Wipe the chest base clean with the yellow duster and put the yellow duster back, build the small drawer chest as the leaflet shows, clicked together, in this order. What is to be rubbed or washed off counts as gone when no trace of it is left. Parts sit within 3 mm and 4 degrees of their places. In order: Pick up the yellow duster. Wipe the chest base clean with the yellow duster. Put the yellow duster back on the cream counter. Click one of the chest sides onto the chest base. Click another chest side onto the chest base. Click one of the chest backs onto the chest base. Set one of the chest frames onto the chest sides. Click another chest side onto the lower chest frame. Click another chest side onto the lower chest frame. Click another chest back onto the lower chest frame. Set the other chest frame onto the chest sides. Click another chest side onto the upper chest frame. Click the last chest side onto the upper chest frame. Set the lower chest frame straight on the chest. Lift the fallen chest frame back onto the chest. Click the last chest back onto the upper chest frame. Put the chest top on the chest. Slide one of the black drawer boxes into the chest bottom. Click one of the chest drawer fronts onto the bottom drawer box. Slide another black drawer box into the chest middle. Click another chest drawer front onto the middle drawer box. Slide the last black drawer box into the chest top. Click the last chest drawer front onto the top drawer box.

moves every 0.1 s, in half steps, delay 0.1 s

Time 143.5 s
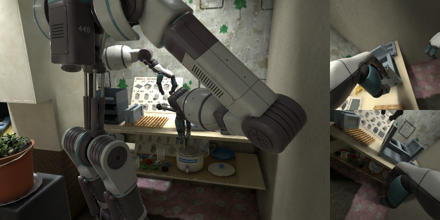C515 R523606510501600500532499595038t521529653i530587654m506588655e570545382 L500565580500600502401501489026t521465653i530419655m506419655e359515586

L463588413498470501500
L469592415498470501500
L472594415498470501500
L473592417500472500500
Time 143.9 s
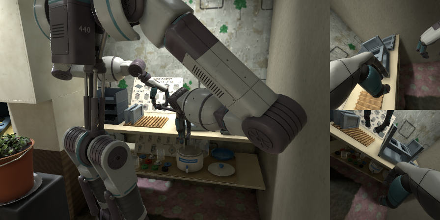C515 R523606510501600500532499595038t521529653i530587654m506588655e570545382 L492584562500600501405500468026t521465653i530419655m506419655e354529576

L471586421500476500500e487564441
L474578427500480500500e487556444
L476560443500484500500e489542453
L480544458500490500500
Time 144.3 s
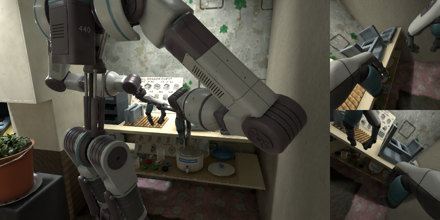C515 R523606510501600500532499595038t521529653i530587654m506588655e570545382 L487601546501600500412501452026t521465653i530419655m506419655e351540564

L485528474500494500500
L491520482500496500500
L495510491
hold
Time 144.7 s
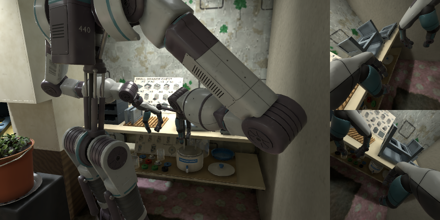C515 R523606510501600500532499595038t521529653i530587654m506588655e570545382 L484606541501600500415501448026t521465653i530419655m506419655e349543560

hold
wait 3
L499498498
hold
hold
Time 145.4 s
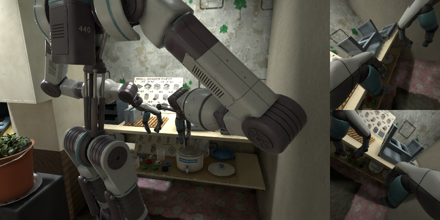C515 R523606510501600500532499595038t521529653i530587654m506588655e570545382 L484606541501600500415501448026t521465653i530419655m506419655e349543560

hold
B501500503
B502501510
B503503521
B504504533
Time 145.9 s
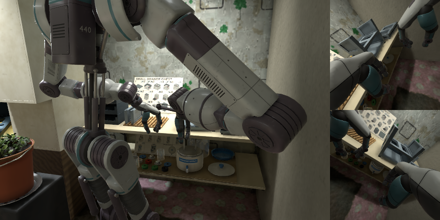C515 R521606512501600500529499596038t521529653i530587654m506588655e572545387 L481606542501600500416501446026t521465653i530419655m506419655e346543558

B506506543
B507507553
B508508561
B508508568
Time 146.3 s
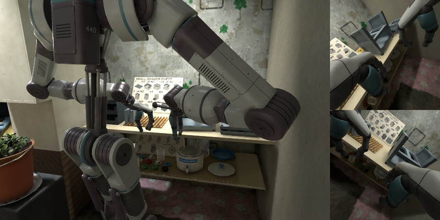C515 R511606527501600501514499599038t521529653i530587654m506588655e580545410 L467606550501600500425501434026t521465653i530419655m506419655e332543546

B509509574
B509510578
B510511581
B510511582
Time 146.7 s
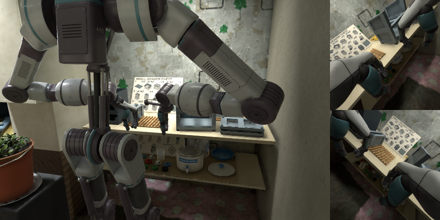C515 R493606545501600501492499600038t521529653i530587654m506588655e586545446 L444606558501600500442501419026t521465653i530419655m506419655e313543523

B510511581
B510510578
B509509574
B508509569
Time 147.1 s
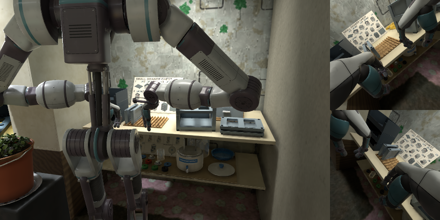C515 R470606559501600501469500595038t521529653i530587654m506588655e583545484 L420606560501600501462501408026t521465653i530419655m506419655e300543496

B508508562
B507507553
B505506543
B504504533
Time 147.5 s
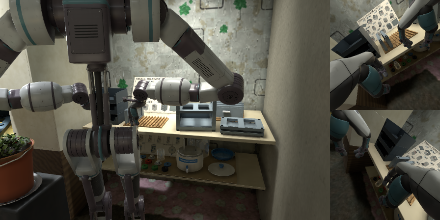C515 R452606565501600501454500589038t521529653i530587654m506588655e576545510 L402606558501600501477501403026t521465653i530419655m506419655e295543476

L500500498500500502500 B503502523
B502501512
hold
hold
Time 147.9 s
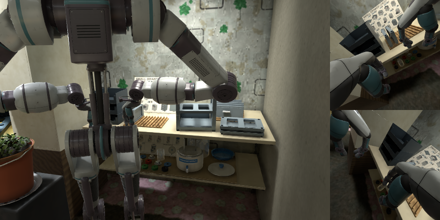C515 R447606566500600501450500587038t521529653i530587654m506588655e573545517 L398606557500600501482501402026t521465653i530419655m506419655e294543470

hold
hold
E497499
E480494
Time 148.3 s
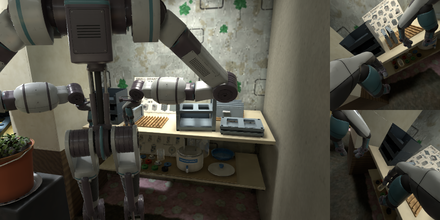C515 R447606566500600501451499587038t521529653i530587654m506588655e574545516 L398606557500600501482501402026t521465653i530419655m506419655e294543471

E451487
E417477
E386468
E364462
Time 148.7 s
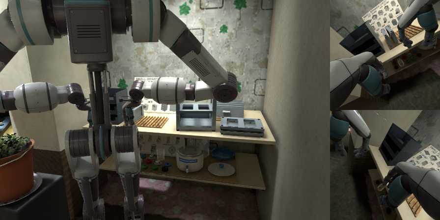C515 R447606566500600501451499587038t521529653i530587654m506588655e574545516 L398606557500600501482501402026t521465653i530419655m506419655e294543471

E352459
E354460
E367463
E392470
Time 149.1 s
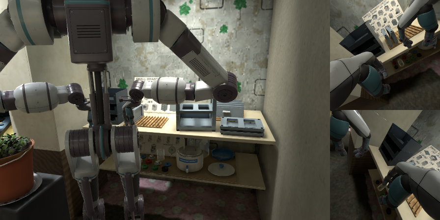C515 R447606566500600501451499587038t521529653i530587654m506588655e574545516 L398606557500600501482501402026t521465653i530419655m506419655e294543471

E427479
hold
hold
hold
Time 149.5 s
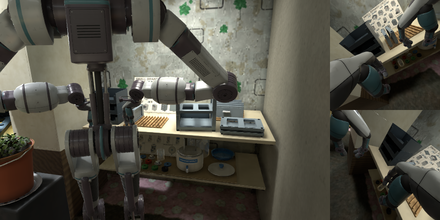C515 R447606566500600501451499587038t521529653i530587654m506588655e574545516 L398606557500600501482501402026t521465653i530419655m506419655e294543471

hold
hold
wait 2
R499498502e497508491
R499494504e492520470
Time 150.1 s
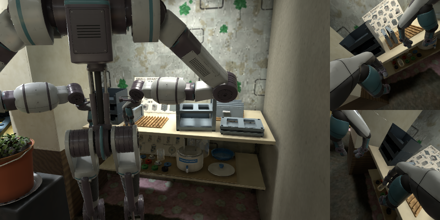C515 R447606566500600501451499587038t521529653i530587654m506588655e573545516 L398606557500600501482501402026t521465653i530419655m506419655e294543471

Re487530452
Re482536444
Re480538440
Re479536439
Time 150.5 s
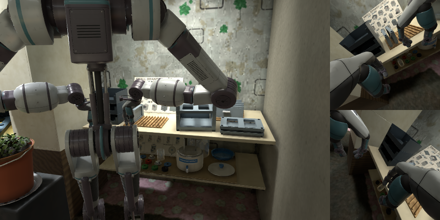C515 R447605566500600500450500587038t521529653i530587654m506588655e570552505 L398606557500600500482500402026t521465653i530419655m506419655e294543471

R500498500503500499500e476534440
Re473536438
Re466538436
Re462536435
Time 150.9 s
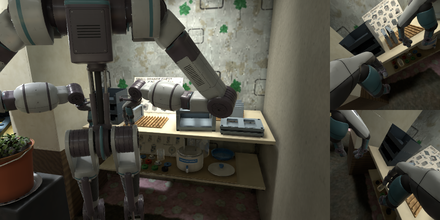C515 R447605566500600501450499587038t521529653i530587654m506588655e564559492 L398606557500600501482501402026t521465653i530419655m506419655e294543471

Re467528449
hold
R502502501
hold
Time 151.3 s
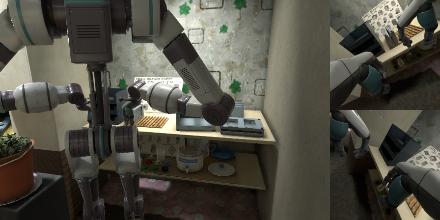C515 R447605567500600502450499587038t521529653i530587654m506588655e560563486 L398606557500600501482501402026t521465653i530419655m506419655e294543471

hold
hold
R506498509500502500500t500503500i500498500m500497500
R515496525497504501500t500507500i500495500m500494500
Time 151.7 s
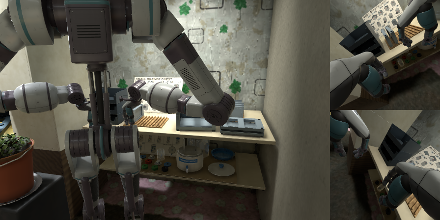C515 R448605567500600502451499587037t521530653i530587654m506587655e560563486 L398606557500600501482501402026t521465653i530419655m506419655e294543471

R528486551497506501500t500510500i500492500m500491500
R541476574500508500500t500505500i500490500m500495500
R555466593500512500500t500504500i500495500m500494500
R564462605500514500500t500501500m500499500
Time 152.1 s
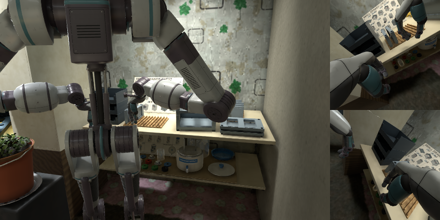C515 R456601581500600501456500590020t522538654i530577655m506579655e563560494 L398606557500600501482501402026t521465653i530419655m506419655e294543471

R572460607500514500500t500507498i500498499m500497499
R576462605500514500500t500501500i500499500m500498500
R581464601500516500500t500504499i500498499m500498499
R584464601500518500500t501510497i500494498m500496498
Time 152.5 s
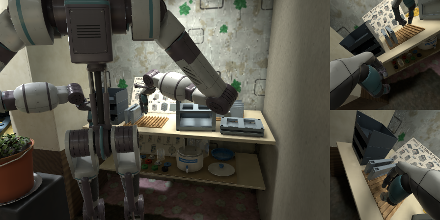C515 R472593604500600500466500594015t522541653i530576654m506576654e568554505 L398606557500600501482501402026t521465653i530419655m506419655e294543471

R589466597500518500500t500500501i500500501m500499500
R591468594501518498500t500501500i500501501
R596470590503520499500t500505499i500497499m500498500
R598472587503520499500t500497500i500501500m500501500
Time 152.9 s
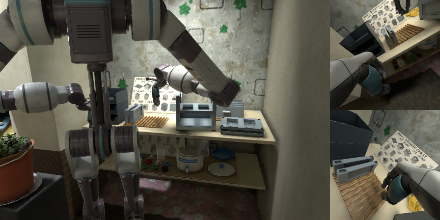C515 R491586624500600500479500598009t522545652i530574654m506575654e572548512 L398606557500600501482501402026t521465653i530419655m506419655e294543471

R602472585500520500500i500501501
R604474581500520500500t499493502m500502501
R608476576501520498500
R610480573501518498500e519468522
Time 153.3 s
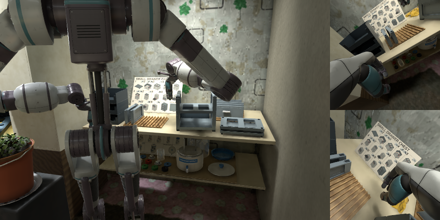C515 R513581641500600499494501600014t521541653i530575655m506576654e575543517 L398606557500600501482501402026t521465653i530419655m506419655e294543471

R615480569503518499500
R617484566503518499500
R619490560500518500500
R621490557500518500500
